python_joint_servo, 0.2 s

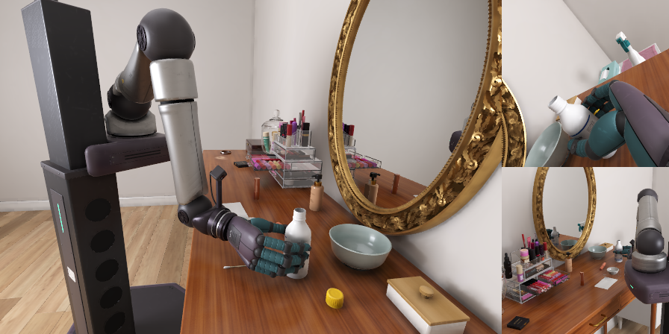R joints 106 71 6 105 164 79 -101, 39 -581 70, 63 -76 -16, -77 -64 3, 48, tips 17 9 124, 21 73 126, 4 72 126, -13 74 121, -28 68 110. Torso joints 662. Camera -354 -749 328, 78 56 -26, 59 -81 2
arm.servo_j([1.853, 1.236, 0.100, 1.838, 2.856, 1.372, -1.768])
arm.gripper.move(0.048)
arm.move_thumb(0.017, 0.009, 0.124)
arm.move_index(0.021, 0.073, 0.126)
arm.move_middle(0.004, 0.072, 0.126)
arm.move_ring(-0.013, 0.074, 0.121)
arm.move_little(-0.028, 0.068, 0.110)
torso.move(0.662)

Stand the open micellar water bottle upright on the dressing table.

arm.servo_j([1.854, 1.236, 0.100, 1.838, 2.856, 1.372, -1.768])
arm.gripper.move(0.065)
arm.move_thumb(0.015, 0.005, 0.124)
arm.move_index(0.021, 0.084, 0.126)
arm.move_middle(0.004, 0.084, 0.125)
arm.move_ring(-0.013, 0.083, 0.121)
arm.move_little(-0.028, 0.085, 0.110)
